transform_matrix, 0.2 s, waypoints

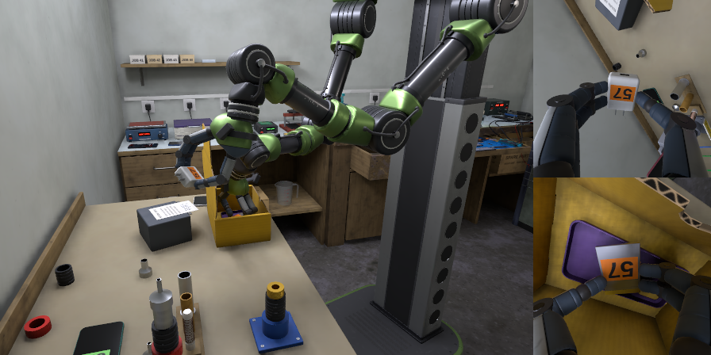R 587 -100 16, 0 1 -100, -25 97 1, 38, tips 0 -27 127, 12 28 130, -12 28 130. L 767 94 252, 60 -40 -70, -30 70 -65, 35, tips 0 26 145, 12 -26 146, -12 -26 147. Base. Camera 980 751 485, -47 -81 -34, -86 50 0
right matrix: -0.967 -0.253 0.004 0.587 -0.253 0.967 0.012 -0.100 -0.007 0.010 -1.000 0.016; gripper: 0.038; thumb: 0.000 -0.027 0.127; index: 0.012 0.028 0.130; middle: -0.012 0.028 0.130
left matrix: -0.745 -0.298 0.596 0.767 -0.597 0.696 -0.399 0.094 -0.296 -0.653 -0.697 0.252; gripper: 0.035; thumb: 0.000 0.026 0.145; index: 0.012 -0.026 0.146; middle: -0.012 -0.026 0.147
base: 0.000 0.000 0.000

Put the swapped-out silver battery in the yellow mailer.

right matrix: -0.967 -0.255 -0.004 0.586 -0.255 0.967 0.015 -0.099 0.000 0.015 -1.000 0.016; gripper: 0.042; thumb: 0.000 -0.029 0.127; index: 0.012 0.031 0.130; middle: -0.012 0.031 0.130
left matrix: -0.746 -0.298 0.596 0.769 -0.596 0.697 -0.397 0.094 -0.297 -0.652 -0.698 0.251; gripper: 0.020; thumb: 0.000 0.014 0.142; index: 0.012 -0.015 0.143; middle: -0.012 -0.016 0.143
